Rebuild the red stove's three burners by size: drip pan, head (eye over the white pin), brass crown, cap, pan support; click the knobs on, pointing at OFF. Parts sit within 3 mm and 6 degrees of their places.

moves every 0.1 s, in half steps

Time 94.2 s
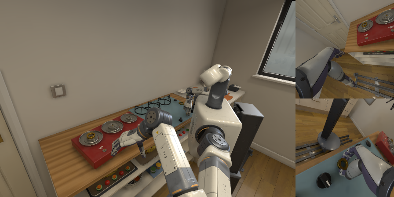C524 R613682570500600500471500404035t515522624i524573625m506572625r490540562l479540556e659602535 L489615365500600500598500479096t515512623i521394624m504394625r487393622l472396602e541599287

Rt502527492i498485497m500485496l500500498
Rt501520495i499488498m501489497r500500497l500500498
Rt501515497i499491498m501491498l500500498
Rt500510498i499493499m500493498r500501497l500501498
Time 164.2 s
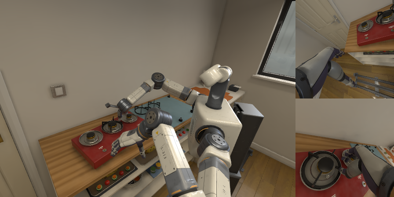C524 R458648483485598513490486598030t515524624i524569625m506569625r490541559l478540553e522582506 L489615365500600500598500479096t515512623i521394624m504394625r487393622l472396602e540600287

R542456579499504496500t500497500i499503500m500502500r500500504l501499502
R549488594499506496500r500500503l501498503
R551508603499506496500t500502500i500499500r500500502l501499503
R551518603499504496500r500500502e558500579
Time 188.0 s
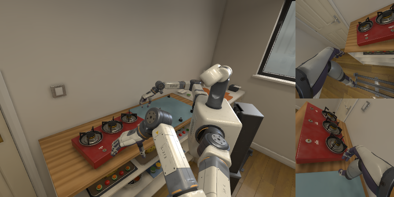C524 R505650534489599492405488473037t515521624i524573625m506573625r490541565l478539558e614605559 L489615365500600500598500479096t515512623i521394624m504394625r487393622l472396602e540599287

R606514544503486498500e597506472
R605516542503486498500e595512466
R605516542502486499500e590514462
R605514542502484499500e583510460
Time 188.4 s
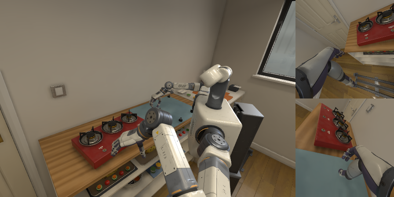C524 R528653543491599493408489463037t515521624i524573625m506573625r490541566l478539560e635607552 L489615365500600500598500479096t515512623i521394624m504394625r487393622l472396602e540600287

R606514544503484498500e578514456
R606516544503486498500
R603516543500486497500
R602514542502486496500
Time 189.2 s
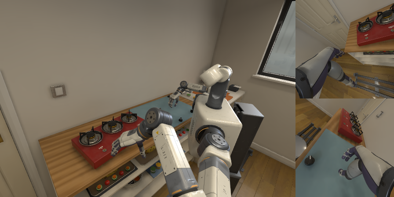C524 R573659561493600495417492445037t515521624i524573625m506573625r490541566l478539560e660611533 L489615365500600500598500479096t515512623i521394624m504394625r487393622l472396602e540599287

R603514543503486498500e521508475
R603514543502486496500e517506479
R602514542502486496500
R605516542502486496500
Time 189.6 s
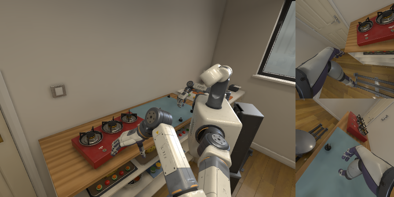C524 R595662570495600495423493436037t515521624i524573625m506573625r490541566l478539560e664612528 L489615365500600500598500479096t515512623i521394624m504394625r487393622l472396602e540599287

R606516544503486498500
R603516543503486498500
R599522542502486496500
R589528539502486496500e492488509
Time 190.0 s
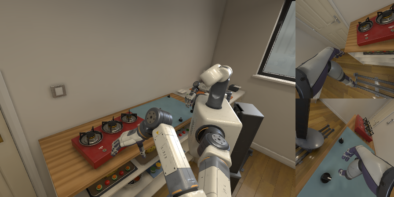C524 R617666578496600496430495429037t515521624i524573625m506573625r490541566l478539560e665612527 L489615365500600500598500479096t515512623i521394624m504394625r487393622l472396602e540599287

R566532529e490482516
R539534517500494497500e490488513
R515522506
R502508503502498499500
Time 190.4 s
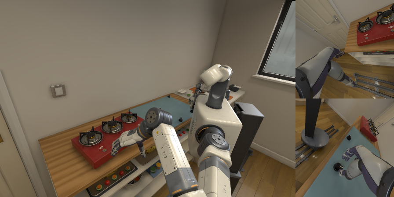C524 R627672582497600496434495425037t515521624i524573625m506573625r490541566l478539560e663610530 L489615365500600500598500479096t515512623i521394624m504394625r487393622l472396602e540599287

hold
hold
hold
hold
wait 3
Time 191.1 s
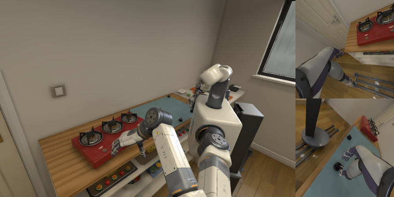C524 R627672583498600497434496425037t515521624i524573625m506573625r490541566l478539560e663610530 L489615365500600500598500479096t515512623i521394624m504394625r487393622l472396602e540599287

R498520501t500511500i500488500m500488500
R498536501
R500536503t500511500i500487500m500488500
R501526502t500508500
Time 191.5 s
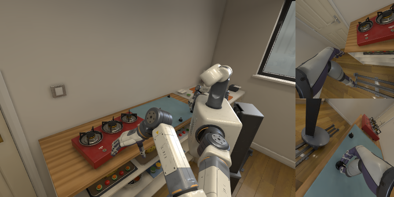C524 R627678583498600497434496425013t516532624i524560626m506560625r490541566l478539560e662612531 L489615365500600500598500479096t515512623i521394624m504394625r487393622l472396602e540599287

R500514500t499502500i500496500m500496500
Rt500498500m500499500
Rt502520492i497488495m500490495r500500498l501500499
R500502500t505539479i496480490m499481489r500500497l501500497
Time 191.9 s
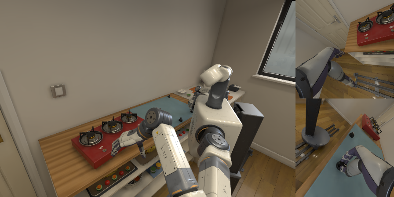C524 R627679583498600497434496425008t515534624i523557625m506557625r490541565l479539559e662613531 L489615365500600500598500479096t515512623i521394624m504394625r487393622l472396602e540599287

Rt507545473i495477488m498478487
Rt506542475i495479490m499480488r500500497
Rt506541476m499479488r499500497l501500498
Rt506537480i495481492m499481490l501500498
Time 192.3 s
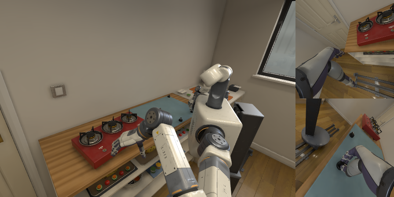C524 R627679583498600497434496425006t515536623i523557625m506557624r490541562l479539556e662613531 L489615365500600500598500479096t515512623i521394624m504394625r487393622l472396602e540599287

Rt505532484i496482492m499484492r500500497l500500498
Rt504527488i498484493m499486493l500500498
Rt503523490i501485494m502490495r500501497l500500498
Rt501522491m504492496l500501498
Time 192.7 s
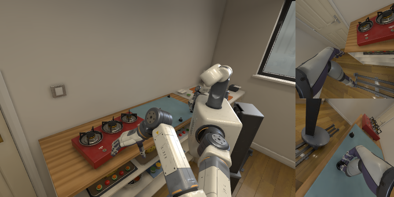C524 R627679583498600497434496425007t517535623i523558626m505556624r490541559l479540554e662613531 L489615365500600500598500479096t515512623i521394624m504394625r487393622l472396602e540599287

R500498500t500519493i499488496m502493497r500501497l500501498
R496482495t499518494m500493497
R486464486t500517494i498490496r500501498l500501498
R463456466t500516494
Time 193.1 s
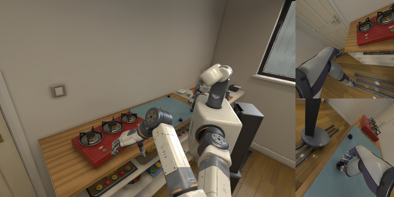C524 R625674581498600497434496425008t515534624i523557625m506557625r490542556l478541551e663611530 L489615365500600500598500479096t515512623i521394624m504394625r487393622l472396602e540599287

R438458444t501516495i499492497m500493497r499501499l500501499
R423470431t501519493i498490496m500492496r499501500
R418482425t502523491i498489495m500490495
R416490423
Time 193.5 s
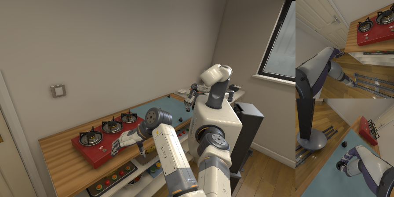C524 R608669566498600498434497425008t515534624i523556625m506557625r490543556l478542551e667609524 L489615365500600500598500479096t515512623i521394624m504394625r487393622l472396602e540599287

R416492423t502524491i498487496m499489495
R416492423t502525490i498487495m499488494
R414492423t502526489i497486495
R414492423498498501500t502523491i497488495
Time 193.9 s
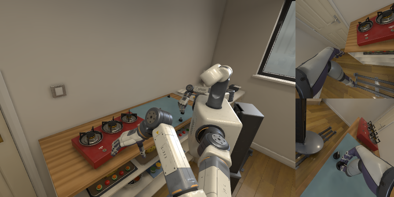C524 R591667550498600497434497425007t515534624i524556625m507557625r490543556l478542551e668608524 L489615365500600500598500479096t515512623i521394624m504394625r487393622l472396602e540599287

R415492424t502520492i497490496m499490495
R414492423t501518494i498491497m499491496
R415492424t501516495i498492497m499492497
R415492424t501515495m499493497
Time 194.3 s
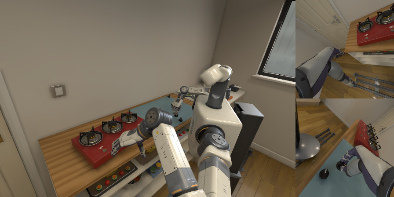C524 R572665534499600497434497425008t515534624i524557626m506557625r490543556l478542551e663607530 L489615365500600500598500479096t515512623i521394624m504394625r487393622l472396602e540599287

R416492426t501514495i499492497e454500549
R414492423t501512496i499493498m500494497e442502556
R414492423e430500560
R416492426t501516495i498492497m500493497e419496562
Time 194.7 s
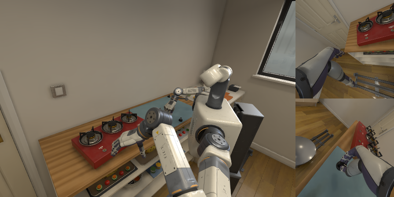C524 R554664518499600497434497425008t515534624i524556626m506557625r490543556l478542551e651607542 L489615365500600500598500479096t515512623i521394624m504394625r487393622l472396602e540599287

R415492424e407494563
R416492423t501515495e393496559
R416492423i498493497e383498555
R415492424498498501500
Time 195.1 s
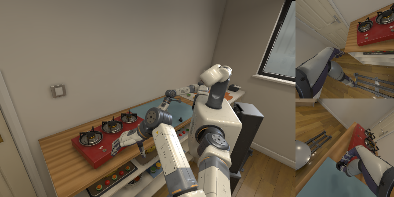C524 R536662502498600497435497424008t515534624i524556625m506557625r490543556l478542551e629606555 L489615365500600500598500479096t515512623i521394624m504394625r487393622l472396602e540599287

R414492423
R415490424t502517494i499491497m499492496
R418492425t502519494m499491496
R418492425t502519493i498490496e362494499
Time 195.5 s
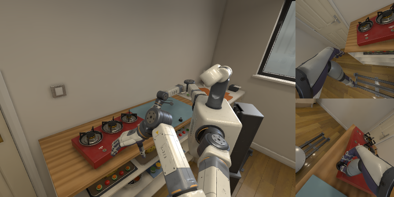C524 R518660486499600496435496424008t515534624i524556626m506557625r490543556l478542551e599606560 L489615365500600500598500479096t515512623i521394624m504394625r487393622l472396602e540599287

R416490423e362492487
R415490424t502517494i498491497e369488476
R414492423
R415492422
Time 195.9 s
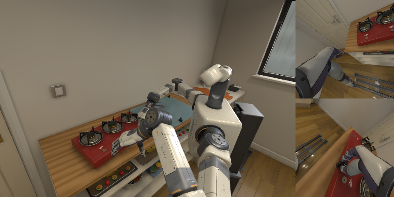C524 R500658470498600496435496424008t515534624i524557626m506557625r490543556l478542551e570604556 L489615365500600500598500479096t515512623i521394624m504394625r487393622l472396602e540599287

R416492423t502516495m500492497
R416492423t502514495i498492497m500493497
R416492423t502513496i498493497e404490436
R418492425t501512496m500494497 Le500500500
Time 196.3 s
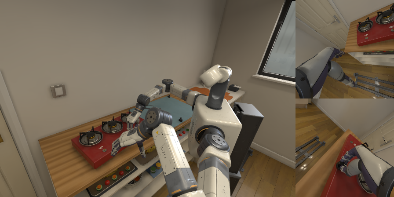C524 R482657454499600496435496424008t515534624i524557626m506557626r490543556l478542551e547603544 L489615365500600500598500479096t515512623i521394624m504394625r487393622l472396602e540600287

R416490426t501511497i499494498
R415490424498498501500t501513496
R418494425t502515495i499492497m499493497
R415492424i498493497
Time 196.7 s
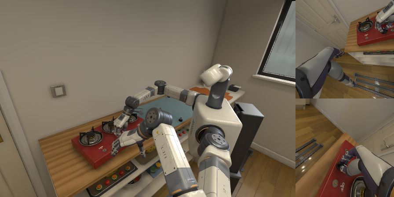C524 R464655438499600496436496423008t515533624i524556626m506557625r490543556l478542551e530602527 L489615365500600500598500479096t515512623i521394624m504394625r487393622l472396602e540599287

R416492426t502514496m499494497
R421494430
R433496438t502517494i498491497m500493496
R446500451t502518493m500492496
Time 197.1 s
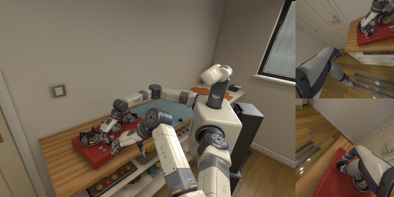C524 R449654423499600496436496423008t516534624i524557626m506557625r490543556l478542551e519604508 L489615365500600500598500479096t515512623i521394624m504394625r487393622l472396602e540599287

R457504465
R475512481i498490496
R489518493t502518493i498489496
R498520501t502519493m500491496
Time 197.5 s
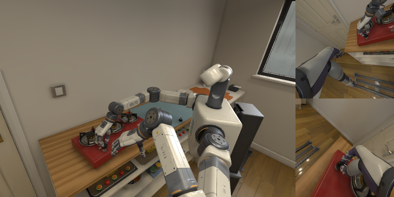C524 R444656420499600496436496423008t516534624i524557626m506557625r490543556l478542551e516606500 L489615365500600500598500479096t515512623i521394624m504394625r487393622l472396602e540599287

R501518502t502520493i498489496e500500503
Rt502521493m499490496e501498502 Le498502501
Rt502520493
Rt502519493i498490496m499491496
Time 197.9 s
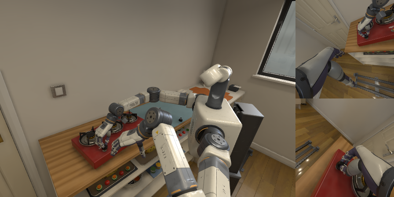C524 R444658420498600496436496423008t516534624i524557626m506557625r490543556l478542551e517607500 L489615365500600500598500479096t515512623i521394624m504394625r487393622l472396602e540600287

Rt501516494i498491496m500492496
R498502501t501513496i499492497m500494497
R497504500500502503500t501512496i499493497
R497506500t501513496i499493498
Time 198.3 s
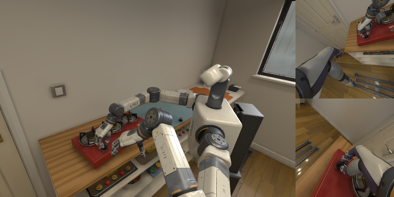C524 R444659420497600496435495424008t516534624i524556625m506557625r490543556l478542551e517607500 L489615365500600500598500479096t515512623i521394624m504394625r487393622l472396602e540600287

R500508500t501514495
R500510500t501516495i498492498m500493497
R500510500i498492497
R500510500
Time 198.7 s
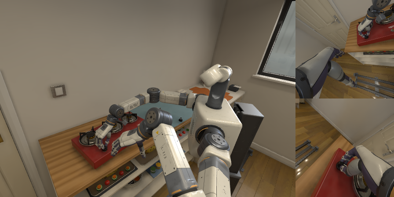C524 R444661420497600496435495424008t515534624i524556626m507557625r490543556l478542551e517608500 L489615365500600500598500479096t515512623i521394624m504394625r487393622l472396602e540600287

R500508500t501514496
Rt501513496i498493498m499494497
Ri498494498
Rt501512496
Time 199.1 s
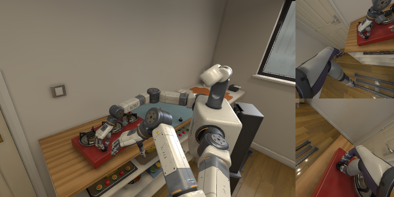C524 R444662420497600496435495424008t515533624i524557626m506557625r490543556l478542551e517609500 L489615365500600500598500479096t515512623i521394624m504394625r487393622l472396602e540600287

Rt501511497i499494498m499495498
R500504500
R500508500t501512496m500495498
R500516500
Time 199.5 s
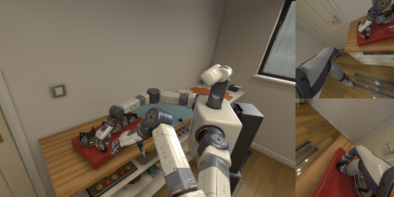C524 R444662420497600495435494424008t515533624i524557626m506557625r490543556l478542551e517609500 L489615365500600500598500479096t515512623i521394624m504394625r487393622l472396602e540600287

R500520500t501511497
R500528500500500500500
R500536500t501514496i499493497m499494497
R500542500i498492497m499493497
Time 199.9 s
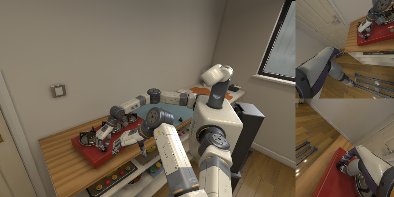C524 R444663420495600495435493424008t515534624i524557626m506557625r490543556l478542551e517610500 L490615365500600500598500479096t515512623i521394624m504394625r487393622l472396602e540600287

R498548501t501515495
R500552500t502518494i497489496m500490496
R497554500t502520493i498488496m500489495
R497544500t503523492i498486495m500488494
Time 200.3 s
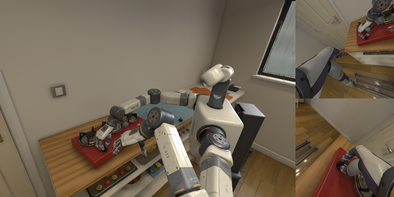C524 R444663420496600495435494424008t515534623i524557626m507558626r490543556l478542551e517610499 L491615365500600500598500479096t515512623i521394624m504394625r487393622l472396602e540600287

R499532498m499488494
R499518498t502522492i497487495e500496503
R500506500t502521492i497488495m498490495e502496506
R500498500t502518494i497490496m499491496e501494504
